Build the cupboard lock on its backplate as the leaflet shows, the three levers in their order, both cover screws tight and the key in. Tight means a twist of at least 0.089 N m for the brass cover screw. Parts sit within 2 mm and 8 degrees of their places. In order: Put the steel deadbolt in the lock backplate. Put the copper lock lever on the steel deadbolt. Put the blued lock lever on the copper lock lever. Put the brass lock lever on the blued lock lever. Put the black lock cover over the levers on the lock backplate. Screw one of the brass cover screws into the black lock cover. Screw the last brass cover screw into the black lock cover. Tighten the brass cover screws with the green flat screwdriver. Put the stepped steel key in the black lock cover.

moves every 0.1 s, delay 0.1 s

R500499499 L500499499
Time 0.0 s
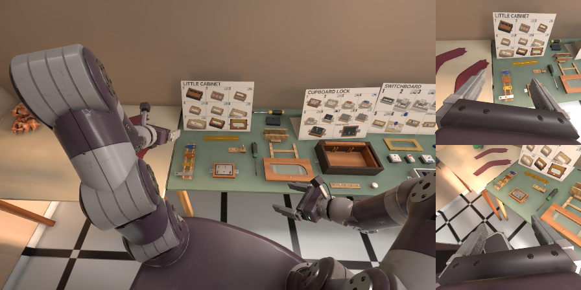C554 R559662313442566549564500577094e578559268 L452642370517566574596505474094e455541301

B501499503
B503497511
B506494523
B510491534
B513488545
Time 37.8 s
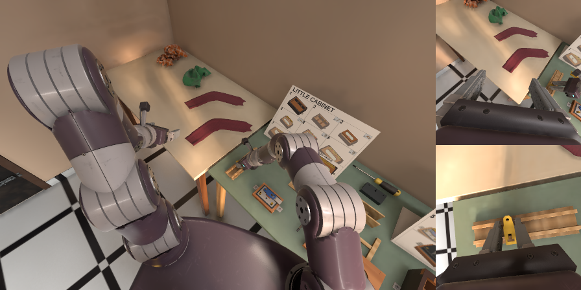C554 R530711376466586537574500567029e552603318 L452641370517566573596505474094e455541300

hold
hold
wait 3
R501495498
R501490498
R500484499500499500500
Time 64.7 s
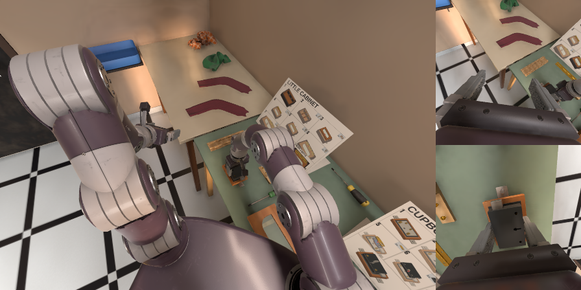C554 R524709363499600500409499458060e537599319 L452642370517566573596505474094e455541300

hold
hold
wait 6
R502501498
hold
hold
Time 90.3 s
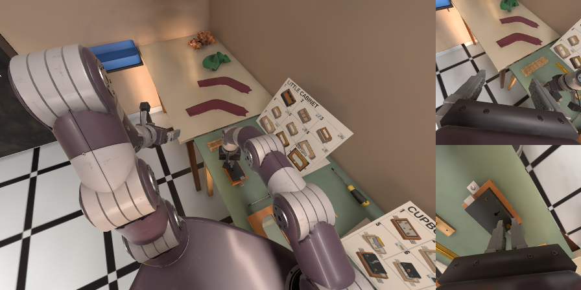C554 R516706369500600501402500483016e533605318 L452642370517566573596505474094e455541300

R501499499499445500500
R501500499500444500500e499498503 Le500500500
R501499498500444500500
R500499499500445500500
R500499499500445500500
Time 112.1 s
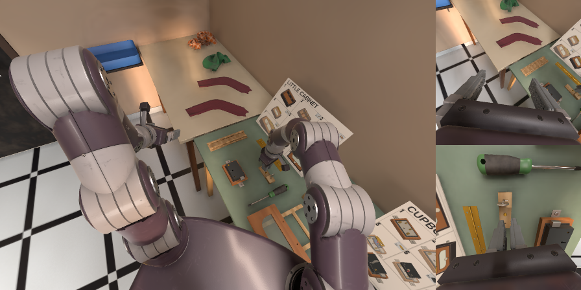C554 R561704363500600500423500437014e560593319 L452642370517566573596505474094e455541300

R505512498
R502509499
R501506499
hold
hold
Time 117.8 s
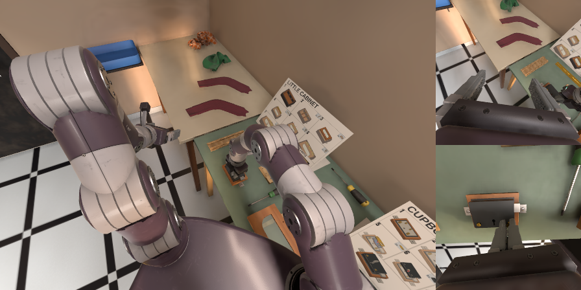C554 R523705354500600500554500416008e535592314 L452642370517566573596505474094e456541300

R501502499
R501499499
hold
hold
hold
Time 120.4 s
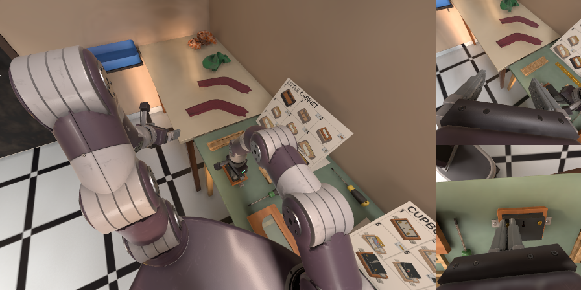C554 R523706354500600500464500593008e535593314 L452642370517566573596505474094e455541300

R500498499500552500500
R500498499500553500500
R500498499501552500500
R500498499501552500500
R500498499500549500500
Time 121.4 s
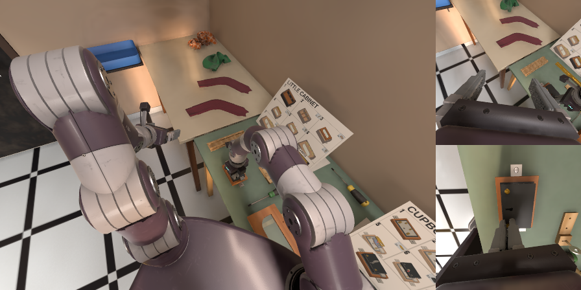C554 R523706354500600500583500556008e535593314 L452642370517566573596505474094e455541300

hold
hold
hold
hold
hold
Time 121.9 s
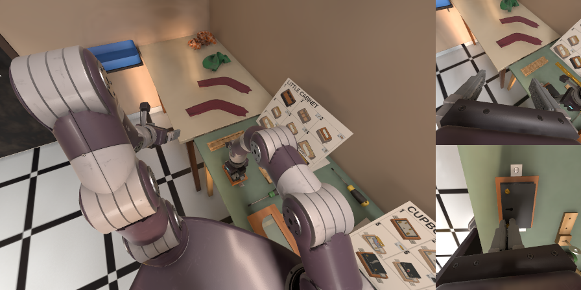C554 R523706354500600500583500556008e535593314 L452642370517566573596505474094e455541300

hold
hold
R500499499500500500514
R500499499500500500508
hold
hold
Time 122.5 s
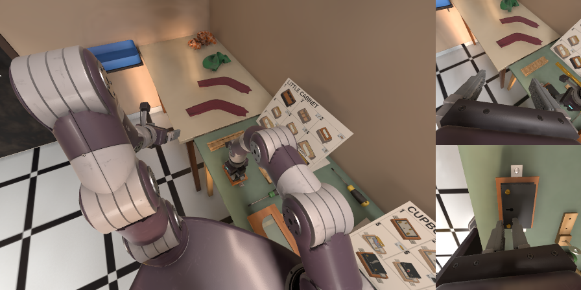C554 R523706354500600500583500556016e535593314 L452642370517566573596505474094e456541300

R501499499500496500500
R501499499500477500500
R501498499500457501500
R501498499500448501500
R501499499500446500500
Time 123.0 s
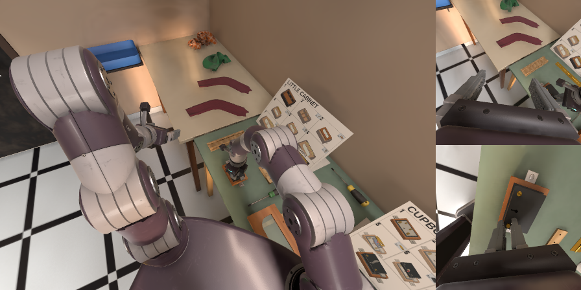C554 R523705354500600500543500590016e535593314 L452642370517566573596505474094e456541300

R501499499501446500500
R500499498500446500500
R500499499500447500500
R500499499500446500500
R501499499500446500500
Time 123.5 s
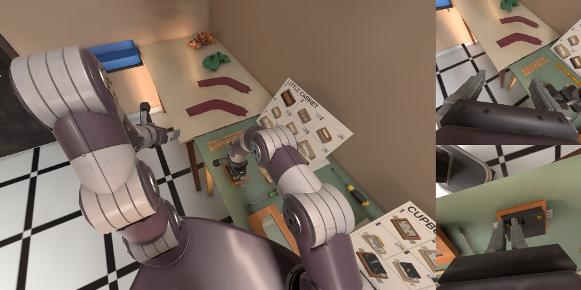C554 R523706354500600500447500585016e535593314 L452642370517566573596505474094e456541300

R501499499500446500500
R501499499500447500500
R501499499500446500500
R500499499500446500500
R500499499500446500500
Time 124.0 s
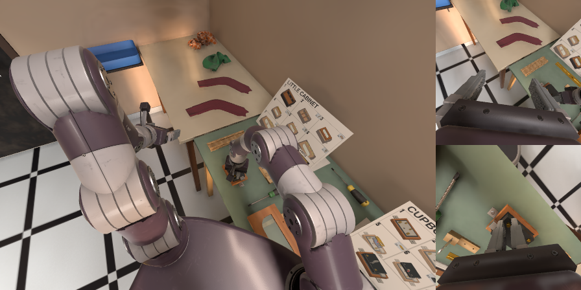C554 R523706354500600501400500501016e535593314 L452642370517566573596505474094e456541300

R500499499500446500500
R501499499500446500500
R501499499500446500500
R501500499500446500500
R500500499500447500500
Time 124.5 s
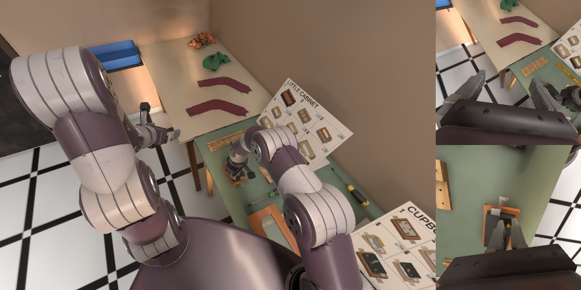C554 R523706354500600500447500415016e535593314 L452642370517566573596505474094e456541300

R500499499500447500500
R500499499500446500500
R501499499500446500500
R501499499500447500500
R501499499501447500500
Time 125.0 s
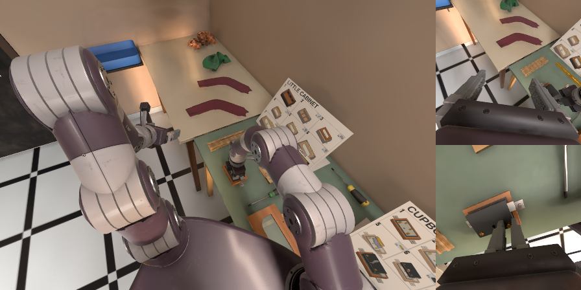C554 R523706354500600500542500409016e535593314 L452642370517566573596505474094e456541300

R501499498501446500500
R500499498500446500500
R500499499500446500500
R501499499500451500500
R501499499500471500500
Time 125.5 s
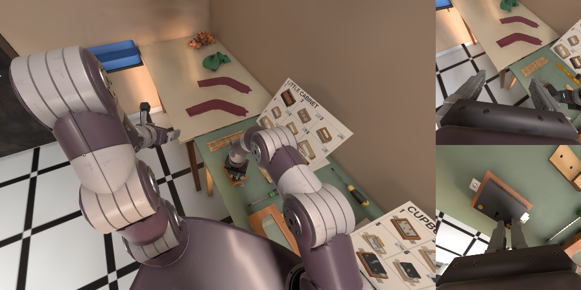C554 R523706354500600500599500484016e535593314 L452642370517566573596505474094e456541300

R501499499500490500500
hold
R500499499500500500490
hold
hold
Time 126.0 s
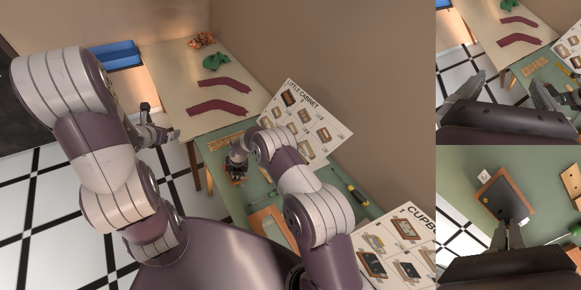C554 R523706354500600500600500494008e535593314 L452642370517566573596505474094e456541300

hold
hold
hold
R501500499501523500500
R501500499501545500500
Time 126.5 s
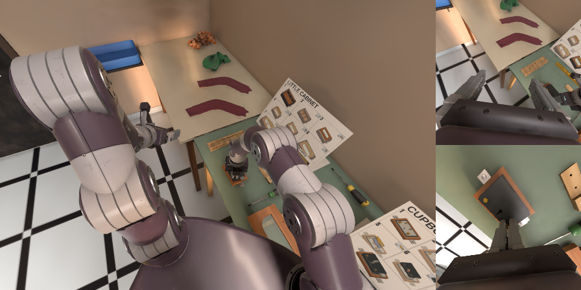C554 R523706354500600500598500480008e535593314 L452642370517566573596505474094e456541300

R501500499500553500500
R500500499500554501500
R500500499500554500500
R500500499500554500500
R500500499500554500500
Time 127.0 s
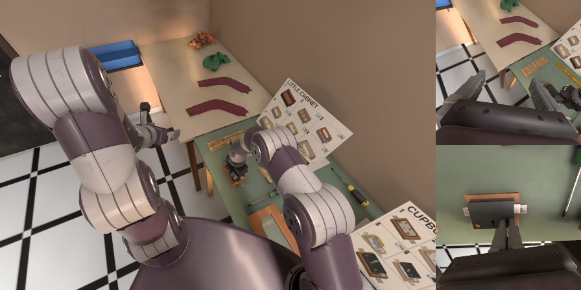C554 R523706354500600500536500407008e535593314 L452642370517566573596505474094e455541300

R500500499500554500500
R500500499500554500500
R500500499501554500500
R500500499501554500500
R500500499500554500500
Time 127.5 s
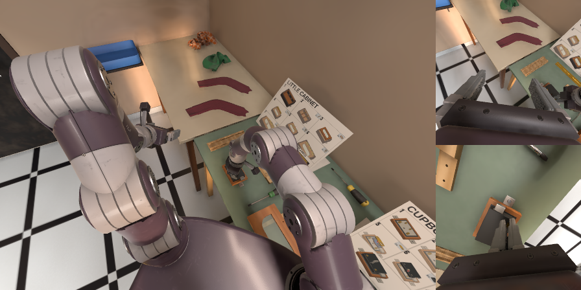C554 R523706354500600500441501419008e535593314 L452642370517566573596505474094e455541300

R500500499500554501500
R500500499500554501500
R500500499500553500500
R501500499500553500500
R501500499501554500500
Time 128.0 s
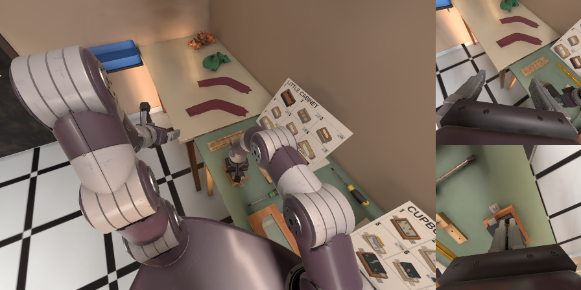C554 R523706354500600500400500506008e535594314 L452642370517566573596505474094e455541300

R501500499501554500500
R501500499500554500500
R501500499500554501500
R501500499501554500500
R501500499501554500500
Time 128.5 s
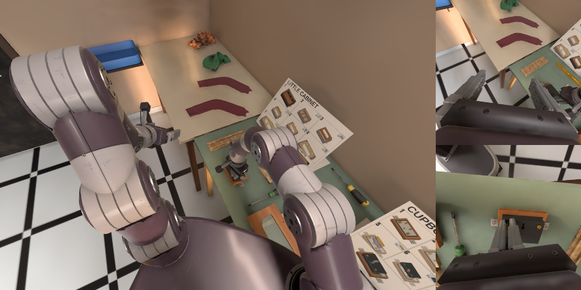C554 R523706354500600500453500588008e535594314 L452642370517566573596505474094e456541300

R501500499500553500500
R501500499500554500500
R501500499500554500500
R501500499501554500500
R501500499501553500500
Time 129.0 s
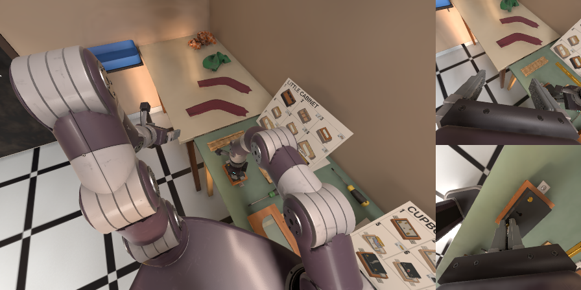C554 R523706354500600500549500587008e536594314 L452642370517566573596505474094e456541300

R501499499500550500508
R501499499500532500500
hold
R500499499
R500499499500500500500
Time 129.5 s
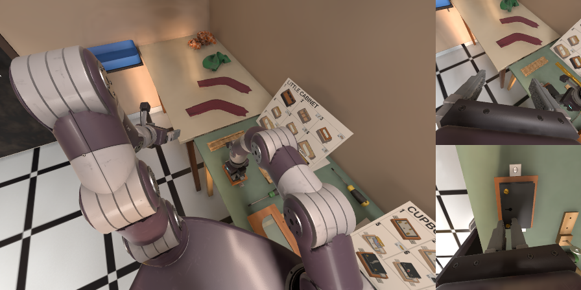C554 R523706354500600500584500555016e535594314 L452642370517566573596505474094e456541300

hold
hold
R500499499500477500500
R500499499500455500500
R501499499500447500500
R501499499500446500500
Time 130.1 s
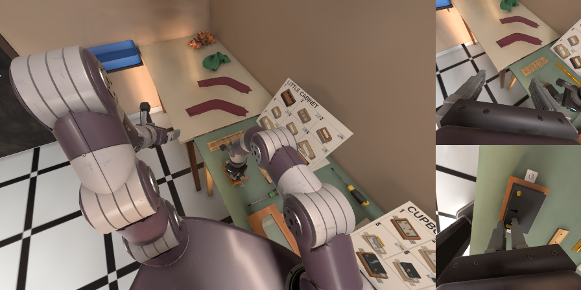C554 R523706354500600500545500589016e535594314 L452642370517566573596505474094e456541300

R501499499500447500500
R500499499500446501500
R500499499500446501500
R501499499500446500500
R501499499500446500500
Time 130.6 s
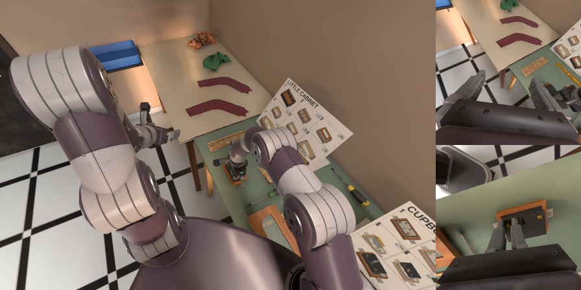C554 R523706354500600500449500586016e535594314 L452642370517566573596505474094e456541300

R500499499500447500500
R500499499500446500500
R501499499500446500500
R501499499500447500500
R501500498500447500500
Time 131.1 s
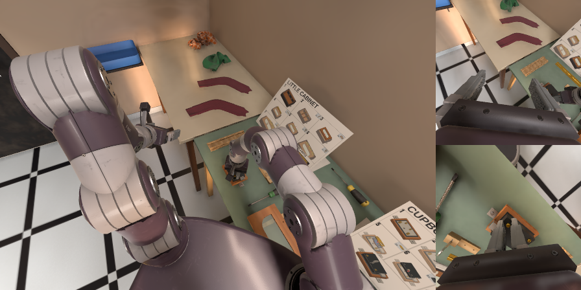C554 R523706354500600500400500503016e535594314 L452642370517566573596505474094e456541300

R500500498500446500500
R500499499500446500500
R500499499500446500500
R501499499500446500500
R501499499500446500500
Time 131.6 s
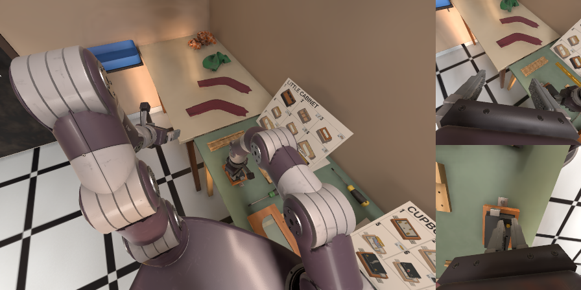C554 R523706354500600500444500417016e535594314 L452642370517566573596505474094e456541300

R501499499500446500500
R501499499500447500500
R500499499500446500500
R500499499500446500500
R501499499500447500500
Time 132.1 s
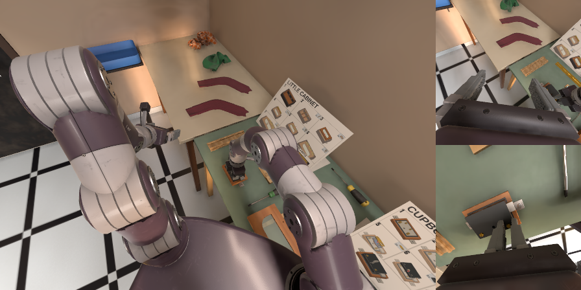C554 R523706354500600500540500408016e535594314 L452642370517566573596505474094e456541300

R501499499500446500500
R501499499500446501500
R500499499500447501500
R500499499501450500500
R500499499501468500500
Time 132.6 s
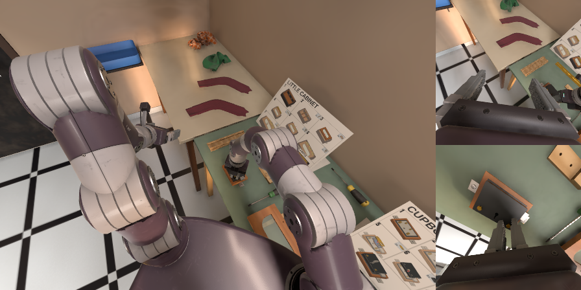C554 R523706354500600500598500483016e535594314 L452642370517566573596505474094e456541300

hold
R501499499500499500500
R501499499500500500490
hold
hold
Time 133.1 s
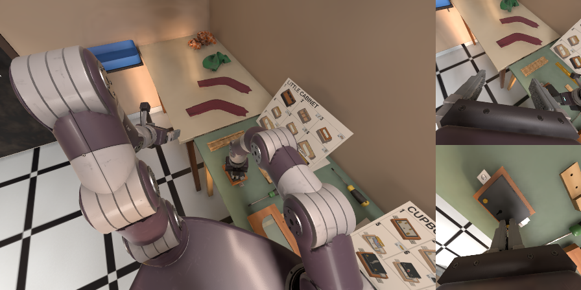C554 R523706354500600500600500493008e535594314 L452642370517566573596505474094e456541300

hold
R501499498500500500497
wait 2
R501499498500522500500
R501499499500545500500
R500499499500554500500
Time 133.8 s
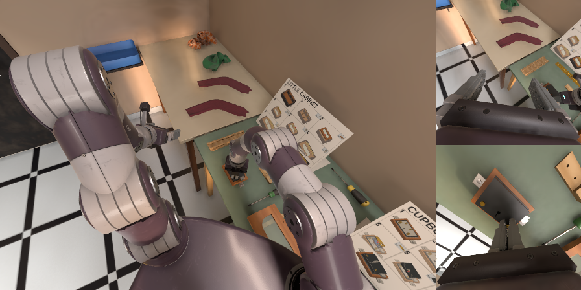C554 R523706354500600500592500462008e536594314 L452642370517566573596505474094e456541300

R500499499500554500500
R500499499500553500500
R500499499500554500500
R500499499500554500500
R500499499500553500500
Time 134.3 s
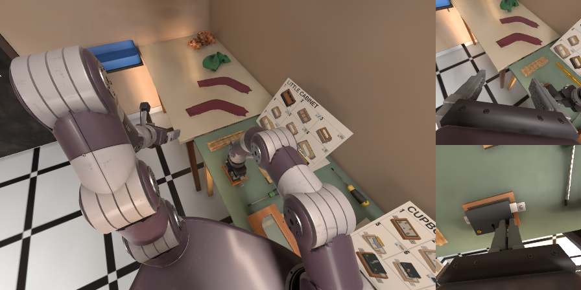C554 R523706354500600500517500401008e535594314 L452642370517566573596505474094e455541300

R500499499500554500500
R500500499500554500500
R500500499501554500500
R500500499501554500500
R500499499500553500500
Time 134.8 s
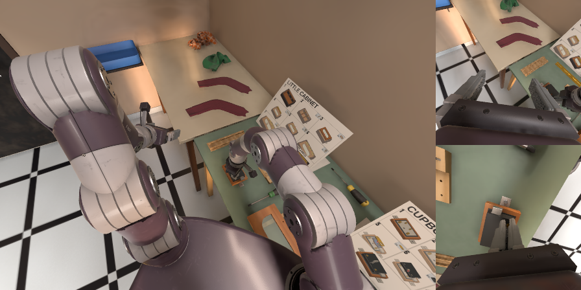C554 R523706354500600501426501433008e535594314 L452642370517566573596505474094e455541300

R500499499500554501500
R500499500500554501500
R500499500500554500500
R501499500501554500500
R501499500501553500500
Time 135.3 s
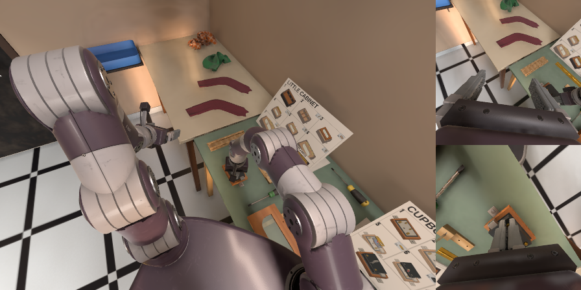C554 R523706354500600500404500527008e535594314 L452642370517566573596505474094e456541300

R501499500501554500500
R501499500501554500500
R501499499501554500500
R501499499500553501500
R501499499500554501500
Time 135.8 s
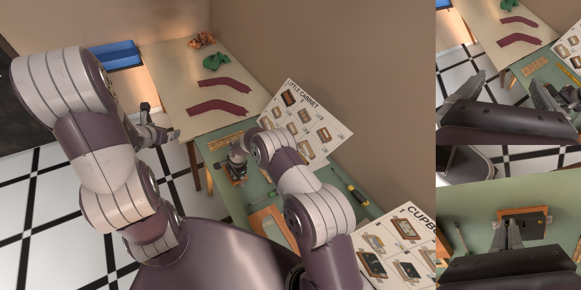C554 R523706354500600500471500596008e536594314 L452642370517566573596505474094e456541300

R501499499501553500500
R501499499501553499500
R501499499500554500500
R501499499500554500500
R501499499500550500508
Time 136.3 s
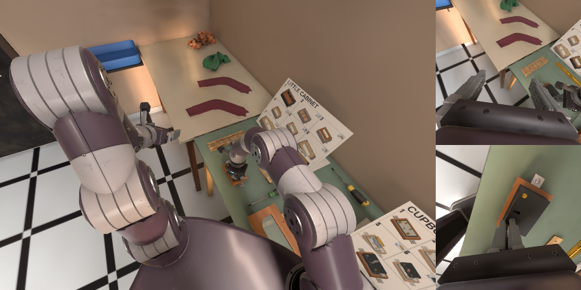C554 R523706354500600500565500576008e536594314 L452642370517566573596505474094e456541300

R501499499500532500500
hold
hold
hold
hold
R500499499500478500500
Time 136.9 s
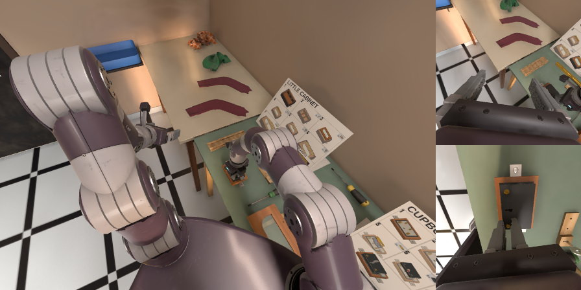C554 R523706354500600500584500555016e536594314 L452642370517566573596505474094e456541300

R501499499500456500500
R501499499500446500500
R501499499501446500500
R500500499500446500500
R500500498500446500500
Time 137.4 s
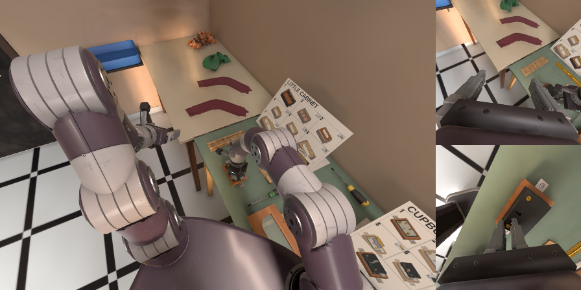C554 R523706354500600500517500599016e535594314 L452642370517566573596505474094e456541300

R500499498500446500500
R501498499500447500500
R501499499500446500500
R501499499500446500500
R501499499500447500500
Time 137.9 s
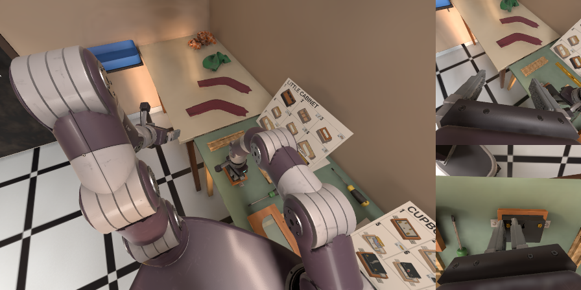C554 R523707354500600501425500567016e535594314 L452642370517566573596505474094e456541300

R500499499499446500500
R500500499499446500500
R501500499500447500500
R501499499500446500500
R500498499500446500500
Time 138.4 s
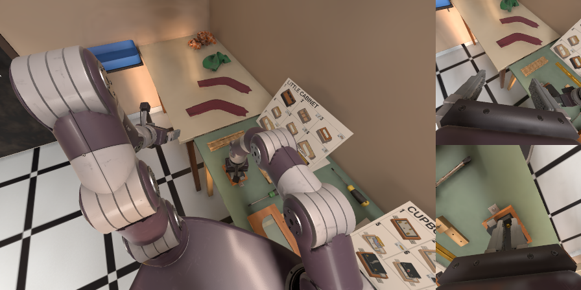C554 R523707354500600500404500473016e535594314 L452642370517566573596505474094e456541300

R500499499500446500500
R501499499500446500500
R501499499500446500500
R501499499500446500500
R500499498500447500500
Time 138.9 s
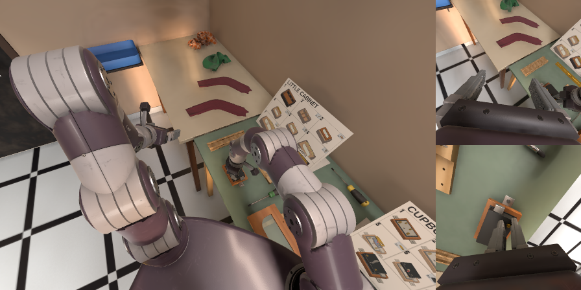C554 R523706354500600500471500404016e535594314 L452642370517566573596505474094e456541300

R500499498500446500500
R501499499500446500500
R501499499500447500500
R501499499500446501500
R500499499500445501500
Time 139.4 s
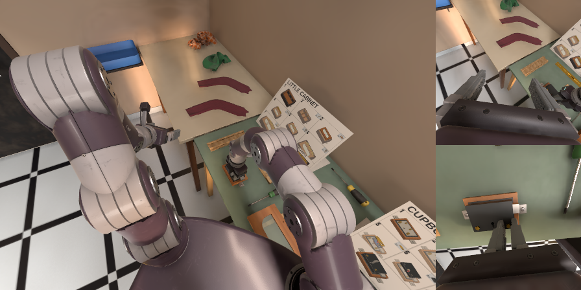C554 R523706354500600500565500424016e536594314 L452642370517566573596505474094e456541300

R500499499500446500500
R500499499501450500500
R501499499501469500500
R501499499500489500500
hold
